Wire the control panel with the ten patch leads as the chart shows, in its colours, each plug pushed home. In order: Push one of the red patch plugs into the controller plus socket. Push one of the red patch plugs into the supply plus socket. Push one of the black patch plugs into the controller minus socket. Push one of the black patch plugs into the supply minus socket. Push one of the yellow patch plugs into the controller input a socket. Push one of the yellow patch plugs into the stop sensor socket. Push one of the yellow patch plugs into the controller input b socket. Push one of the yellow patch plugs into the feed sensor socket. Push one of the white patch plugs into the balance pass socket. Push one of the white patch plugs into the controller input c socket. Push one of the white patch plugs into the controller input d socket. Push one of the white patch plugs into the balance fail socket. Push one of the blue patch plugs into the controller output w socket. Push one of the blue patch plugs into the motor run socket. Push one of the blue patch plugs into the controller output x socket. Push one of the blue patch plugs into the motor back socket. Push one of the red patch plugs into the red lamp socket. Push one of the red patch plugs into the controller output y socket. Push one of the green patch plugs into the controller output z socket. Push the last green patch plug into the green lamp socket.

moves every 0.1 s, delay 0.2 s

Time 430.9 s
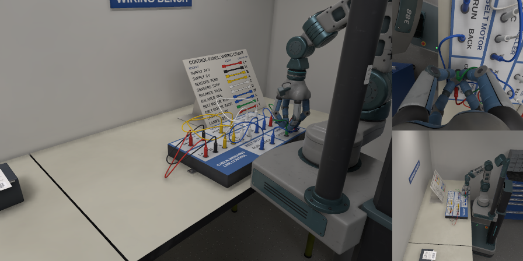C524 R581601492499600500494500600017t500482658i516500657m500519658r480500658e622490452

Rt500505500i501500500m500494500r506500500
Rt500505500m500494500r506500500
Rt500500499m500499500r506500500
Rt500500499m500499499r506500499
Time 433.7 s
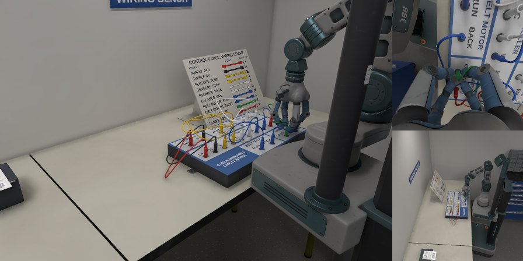C524 R581601492500600500494500600027t500477657i525500657m500523657r477500657e621491452

R500474500i501500500
R500469500i499500500
R500468500i497500500e509499486
R500466501
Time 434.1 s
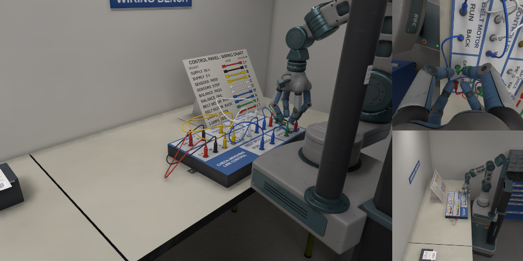C524 R581590492499600500494500600028t500477657i527500658m500524657r476500657e626491446

R504459504
R510453512
R521460525
R530472536
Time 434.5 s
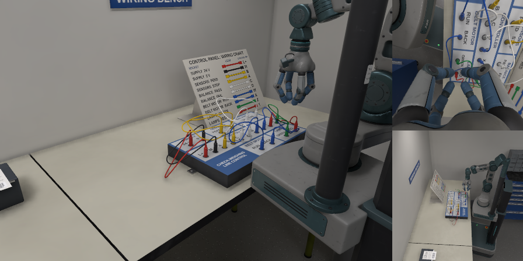C524 R583573494499600500494499600028t500477657i524500658m500524657r476500657e630491441

R536482543
R538487545
R539489546
R538491545
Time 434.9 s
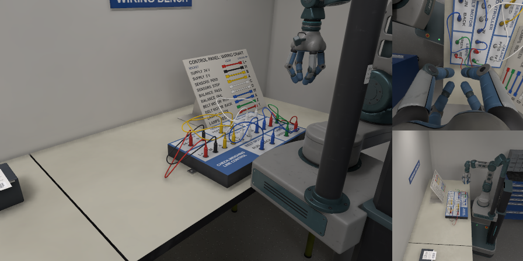C524 R598563511499600500494500600028t500477657i524500658m500524657r476500657e626490445

R532493538
R524494528
R512497515
hold
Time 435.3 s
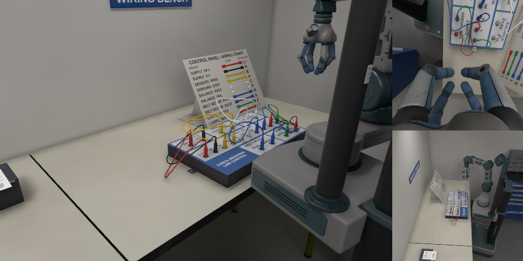C524 R611559527499600499494501600028t500477657i524500658m500524657r476500657e624491456

R500500501501500499500
hold
hold
hold
